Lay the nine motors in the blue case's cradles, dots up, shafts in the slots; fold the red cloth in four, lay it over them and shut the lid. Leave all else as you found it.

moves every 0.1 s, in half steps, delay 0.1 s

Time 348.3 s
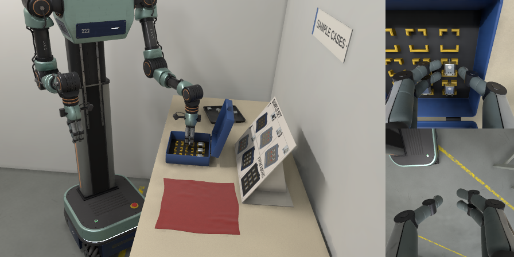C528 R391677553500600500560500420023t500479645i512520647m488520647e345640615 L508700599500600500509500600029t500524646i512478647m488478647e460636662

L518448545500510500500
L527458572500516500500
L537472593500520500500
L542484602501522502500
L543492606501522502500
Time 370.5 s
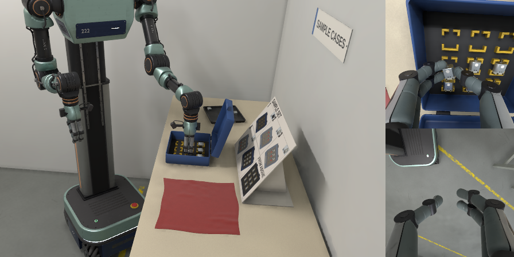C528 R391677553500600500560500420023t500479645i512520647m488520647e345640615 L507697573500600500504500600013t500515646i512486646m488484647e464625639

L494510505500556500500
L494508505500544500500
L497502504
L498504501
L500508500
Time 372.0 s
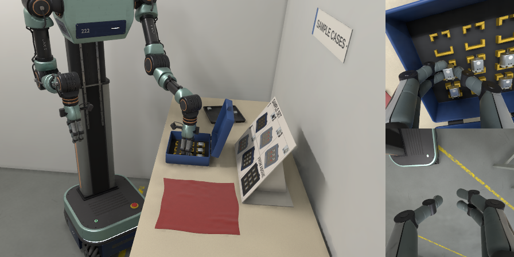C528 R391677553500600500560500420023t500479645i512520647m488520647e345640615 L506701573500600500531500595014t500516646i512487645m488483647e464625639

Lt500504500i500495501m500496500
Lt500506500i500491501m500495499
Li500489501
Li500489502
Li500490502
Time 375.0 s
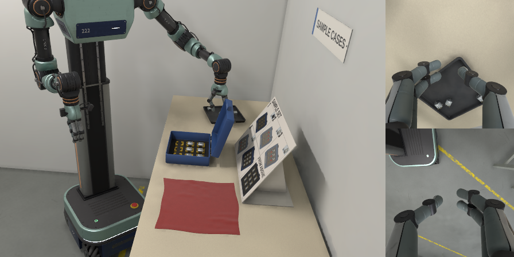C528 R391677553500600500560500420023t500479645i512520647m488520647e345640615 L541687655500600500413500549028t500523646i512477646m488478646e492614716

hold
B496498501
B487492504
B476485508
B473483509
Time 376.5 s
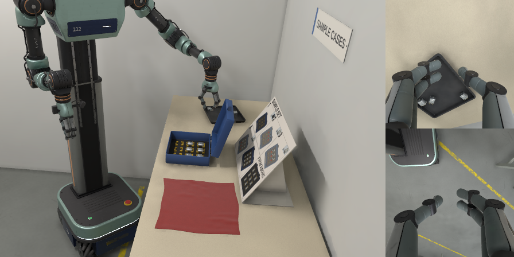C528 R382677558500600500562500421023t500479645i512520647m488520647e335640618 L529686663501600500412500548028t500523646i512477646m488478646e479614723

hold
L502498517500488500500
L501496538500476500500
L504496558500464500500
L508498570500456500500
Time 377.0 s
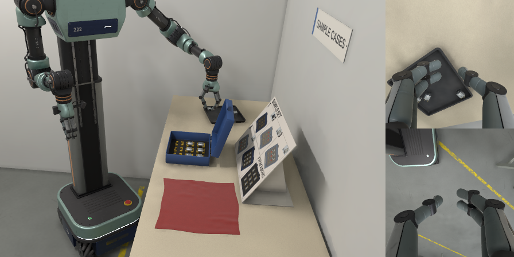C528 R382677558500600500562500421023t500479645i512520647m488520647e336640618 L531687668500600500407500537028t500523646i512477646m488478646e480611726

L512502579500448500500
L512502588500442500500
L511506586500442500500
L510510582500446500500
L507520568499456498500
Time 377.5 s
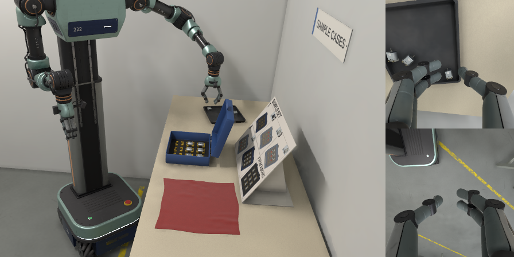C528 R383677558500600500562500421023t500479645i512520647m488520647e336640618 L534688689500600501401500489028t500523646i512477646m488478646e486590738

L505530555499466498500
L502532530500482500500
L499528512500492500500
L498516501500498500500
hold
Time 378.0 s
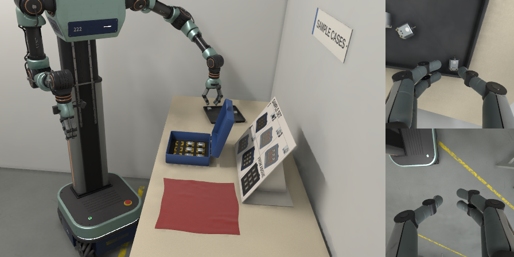C528 R382677558500600500562500421023t500479645i512520647m488520647e335640618 L536696699500600500405500468028t500523646i512477646m488478646e485591739

hold
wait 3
L496498500
hold
L496496500
hold
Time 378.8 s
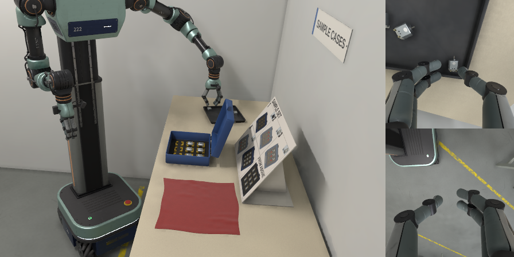C528 R382677558500600500562500421023t500479645i512520647m488520647e336640618 L535696699500600500405500468028t500523646i512477646m488478646e484592739

hold
L498508501
L498520501
L496524500
L497516499
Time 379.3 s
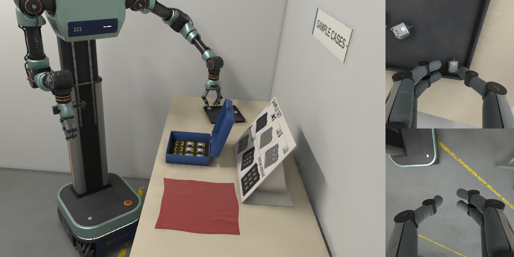C528 R382677558500600500562500421023t500479645i512520647m488520647e336640618 L535698699500600500405500468028t500523646i512477646m488478646e482596738

L501508502
L506502504
L508498503
L506498504
L500498500
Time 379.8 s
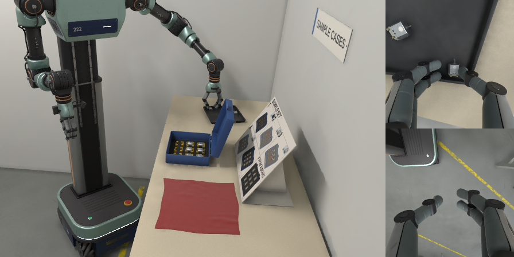C528 R382677558500600500562500421023t500479645i512520647m488520647e336640618 L537701699500600500405500468028t500523646i512477646m488478646e481600737

L494498496
L491498495
L489500496
L492504497
L496506500
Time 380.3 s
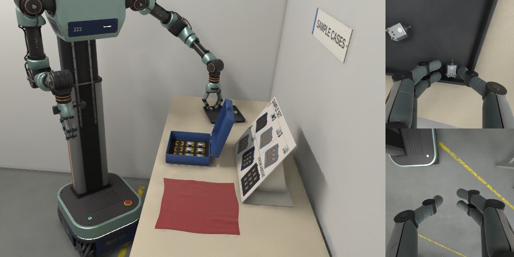C528 R382677558500600500562500421023t500479645i512520647m488520647e336640618 L536701699500600500405500468028t500523646i512477646m488478646e481600737

L498506501
L498506501
hold
hold
hold
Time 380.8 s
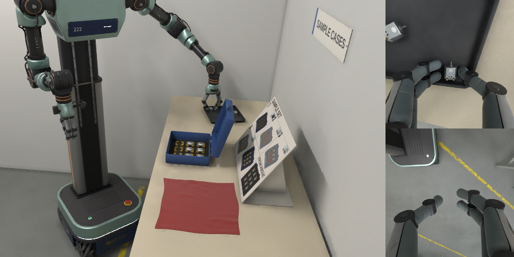C528 R383677558500600500562500421023t500479645i512520647m488520647e336640618 L536704699500600500405500468028t500523646i512477646m488478646e480603736

L497498499t500494499i500504500m500505500
hold
Lt500494500i500504500
Lt500495500i500504500m500505500
Lt500501500i500504500m500505500
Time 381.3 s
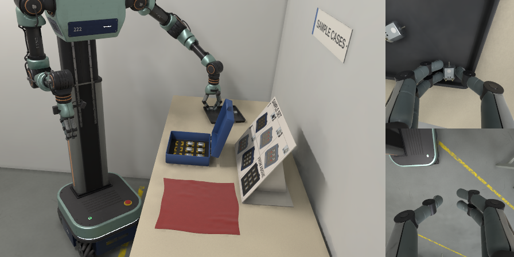C528 R382677558500600500562500421023t500479645i512520647m488520647e336640618 L536704698500600500405500468019t500518646i512481646m488482647e480603735

Lt500499500i500500501m500501500
Lt500495498i500502499m500502499
Lt500491497i500503498m500503498
Li500504498m500504498
Li500505499m500506498
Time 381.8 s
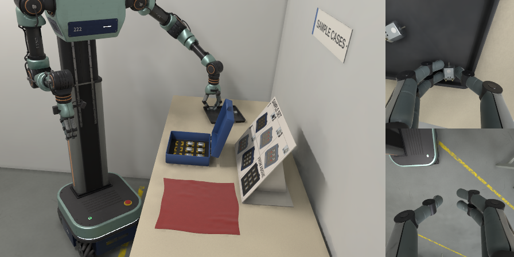C528 R382677558500600500562500421023t500479645i512520647m488520647e336640618 L536704698500600500405500468016t500516645i512483646m488483647e480603735

L498490501i500503499
L498474501m500507498
L495456494500504500500i500501500
L490444480500510500500
L480442456500524500500
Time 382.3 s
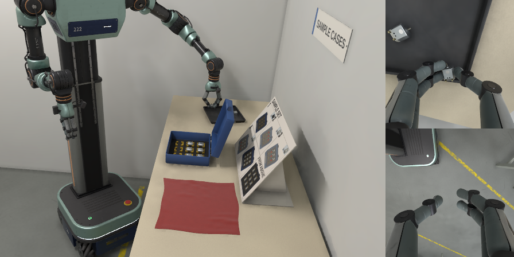C528 R383677558500600500562500421023t500479645i512520647m488520647e336640618 L535698697500600500405500470014t500515645i512485646m488482647e482597738

L467452429500540500500
L458464407500552500500
L455476395500558500500
L453486392500562500500
L453492392500562500500
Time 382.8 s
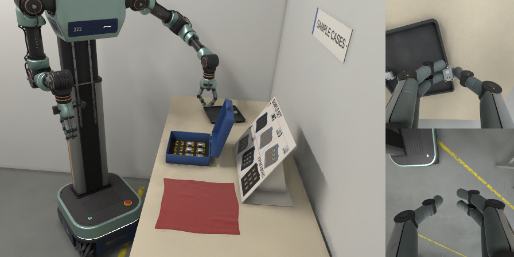C528 R382677558500600500562500421023t500479645i512520647m488520647e336640618 L527688676500600500401500512014t500515645i512485646m488482647e483598736

L452494390500562500500
L452494390500560500500
L451496388500562500500
L450496386500564500500
L452496390500562500500
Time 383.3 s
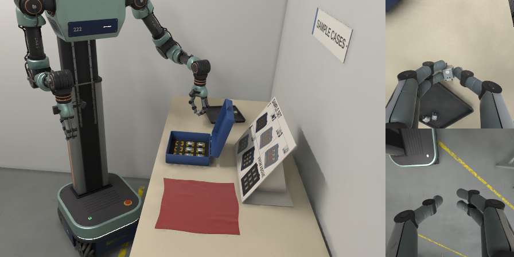C528 R382677558500600500562500421023t500479645i512520647m488520647e336640618 L515688647500600500423500563014t500515645i512485646m488482647e470625714

L452496390500562500500
L451498388500564500500
L452500390499564498500
L454504393499562498500
L456508401500556500500
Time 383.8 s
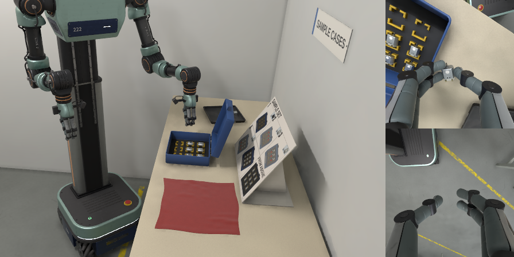C528 R382677558500600500562500421023t500479645i512520647m488520647e336640618 L503688617500600500469500595014t500515645i512485646m488482647e455637682

L462518414500548500500
L472530434499538498500
L482534460499526498500
L491532482
L496522496498504501500
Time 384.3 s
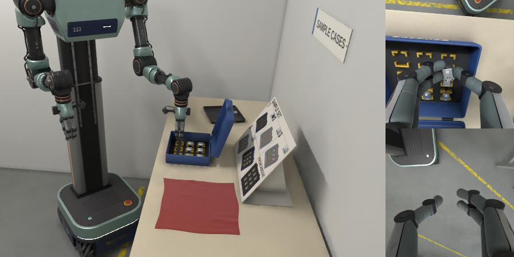C528 R382677557500600500562500421023t500479645i512520647m488520647e336640618 L495695599500600501504499600014t500515645i512485646m488482647e447635663

L498510501
hold
hold
L499498503
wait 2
L500500504
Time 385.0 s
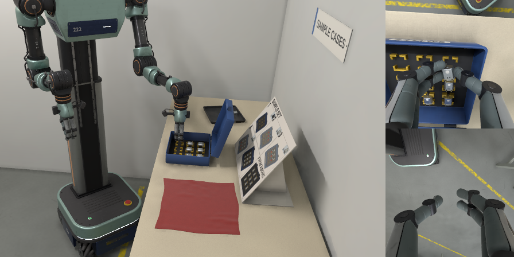C528 R382677558500600500562500421023t500479645i512520647m488520647e336640618 L495697599500600500504500600014t500515645i512485646m488482647e447635662

Lt500496499m500508497
hold
hold
L496504504500526500500
L492512506500546500500
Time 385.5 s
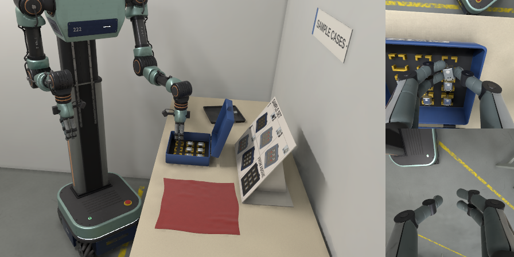C528 R382677558500600500562500421023t500479645i512520647m488520647e336640618 L495697599500600500506500600014t500515645i512485646m488483646e447635663

L494510505500536500500
hold
L500502500499502498500
L498508501
L498510501
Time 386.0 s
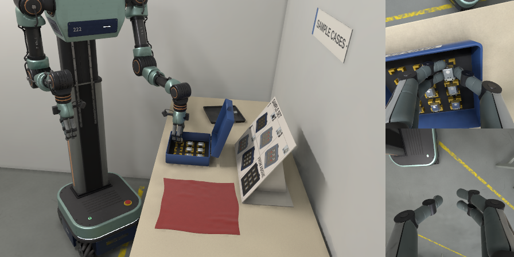C528 R382677558500600500562500421023t500479645i512520647m488520647e336640618 L494700600500600500527500596014t500515645i512485646m488483646e446635663

L499508503
hold
L499500503
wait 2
Lt500497499m500503499
Lt500499500m500501500
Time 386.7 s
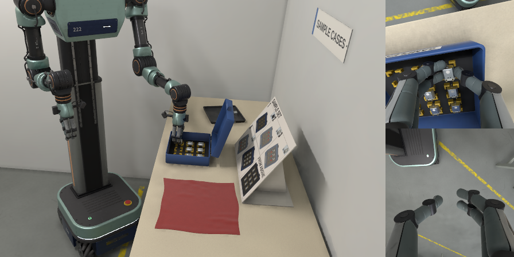C528 R382677558500600500562500421023t500479645i512520647m488520647e336640618 L494701600500600500526500596014t500515645i512485646m488483646e446635663

Lt500502500i500498500m500498500
Lt500503500i500497500m500497500
Lt500504500i500495500m500496500
Lt500506500i500494501
Li500492501
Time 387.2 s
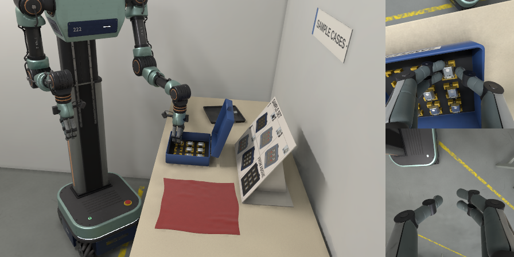C528 R382677558500600500562500421023t500479645i512520647m488520647e336640618 L494701600500600500526500596021t500519646i512483645m488479646e446636663

Li500492502
Li500493502
Lt500502500i500494502
L498494501i500496501
L499480503t500502500i500502500
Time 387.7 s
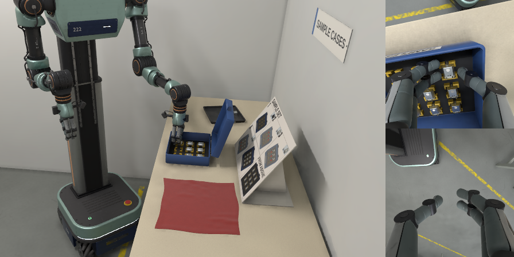C528 R382677557500600500562500421023t500479645i512520647m488520647e336640618 L494701600500600500527500596029t500522645i512475647m488478647e446635663

L504462507500498500500
L512450519500496500500t500500501
L526448539500488500500t500499500
L542458562500480500500
L555470580500476500500
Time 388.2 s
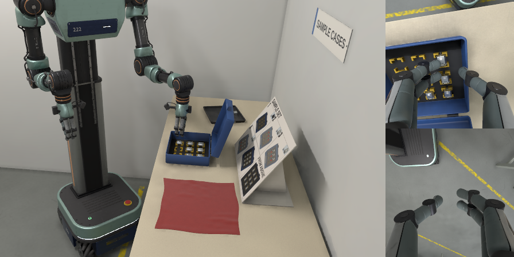C528 R382677557500600500562500421023t500479645i512520647m488520647e336640618 L498691605501600500520500598029t500524646i512477647m488478647e448636667

L561482588501474502500
L563490591501472502500
L564492593500470500500
L561494591500470500500
L562496590500470500500
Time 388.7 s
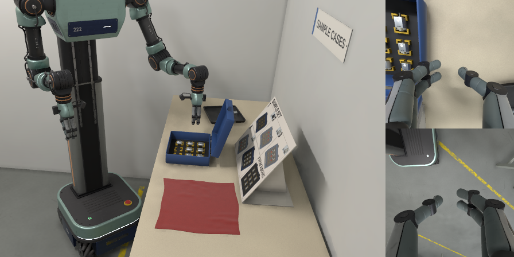C528 R382677558500600500562500421023t500479645i512520647m488520647e335640618 L515687629500600500495500600028t500523645i512477647m488478647e463634688

L563496591500472500500
L561498592500472500500
L564498593500470500500
L562496590500472500500
L561496591500472500500
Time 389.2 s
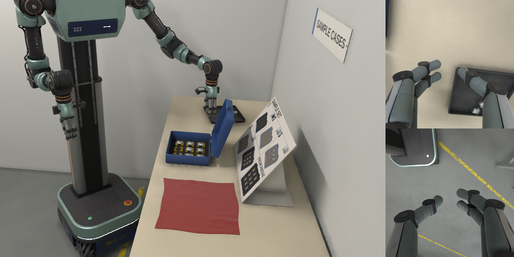C528 R382677558500600500562500421023t500479645i512520647m488520647e335640618 L532687653500600501469499595028t500523645i512477647m488478647e477623709

L561498592500472500500
L563498591499472498500
L563500591499470498500
L559504587500472500500
L555508584500474500500
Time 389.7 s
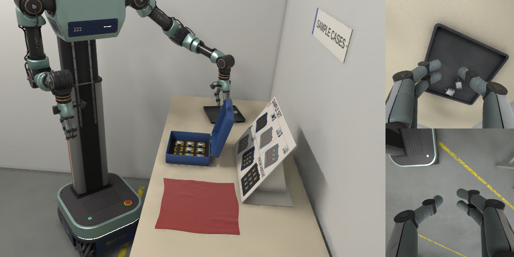C528 R382677558500600500562500421023t500479645i512520647m488520647e336640618 L549687676500600500445500584028t500523645i512477647m488478647e486609721

L550516574502478499500
L536526554502482499500
L522532536501488497500
L509530518501494497500
L504520507
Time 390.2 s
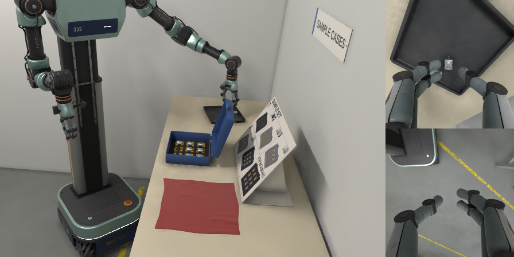C528 R383677558500600500562500421023t500479645i512520647m488520647e335640618 L559694691500600500432500574028t500523645i512477647m488478647e489608718

L498508501500500500500
hold
hold
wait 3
L496496497
hold
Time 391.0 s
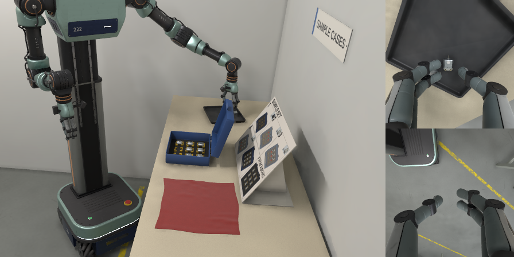C528 R382677558500600500562500421023t500479645i512520647m488520647e335640618 L559696692500600500432500573028t500523645i512477647m488478647e489609715

hold
hold
L496508502
L496520502
L496526502
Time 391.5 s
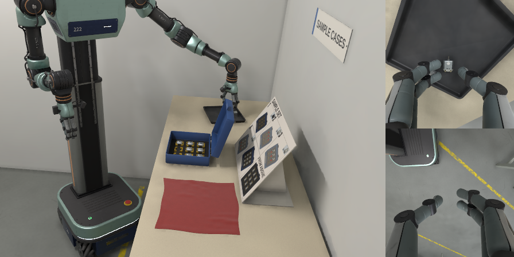C528 R382677558500600500562500421023t500479645i512520647m488520647e335640618 L559698692500600500432499573028t500523645i512477647m488478647e489610715

L496524502
L496518500
L497514499
hold
hold
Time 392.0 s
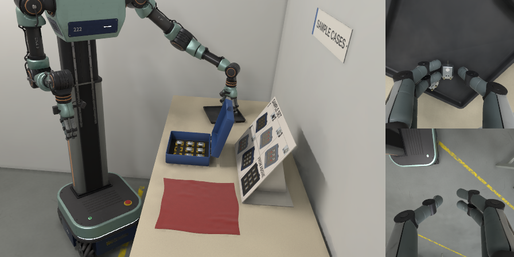C528 R382677558500600500562500421023t500479645i512520647m488520647e335640618 L559704692500600500432500573028t500523645i512477647m488478646e489612710

hold
Lt500495500i500506499m500505500
hold
Lt500495500i500506500m500505500
Lt500495500i500505500m500505500
Lt500501500i500502500m500505500
